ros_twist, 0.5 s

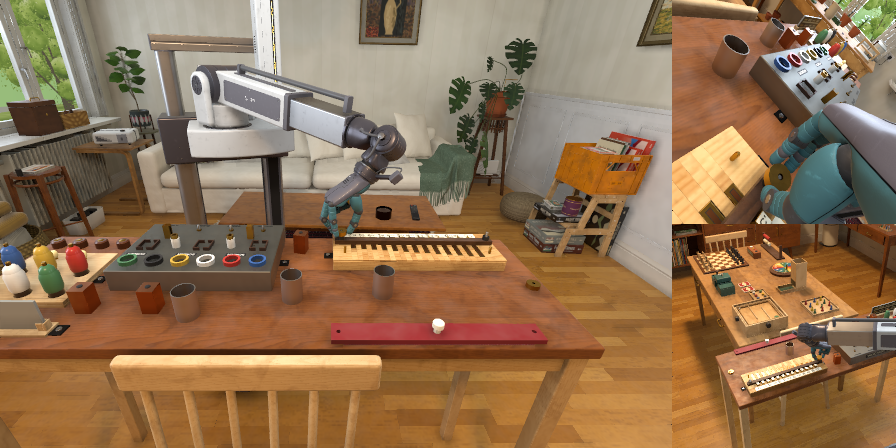R 627 213 68, 0 0 -100, -8 -100 0, 22, tips 17 28 122, 25 64 123, 6 66 122, -8 29 65, -17 31 57. Base. Camera 1284 -46 426, -84 31 -44, 34 94 2

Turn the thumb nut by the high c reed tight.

twist: {linear: {x: -0.001, y: 0.002, z: 0.000}, angular: {x: 0.01, y: 0.01, z: 2.14}}
gripper: {position: 0.036}
thumb: {thumb_x: -0.002, thumb_y: -0.015, thumb_z: 0.001}
index: {index_x: -0.001, index_y: 0.020, index_z: 0.001}
middle: {middle_x: 0.000, middle_y: 0.012, middle_z: 0.000}
ring: {ring_x: -0.001, ring_y: 0.000, ring_z: 0.015}
little: {little_x: -0.002, little_y: -0.001, little_z: 0.013}
cmd_vel: {linear: {x: 0.000, y: 0.000}, angular: {z: 0.000}}
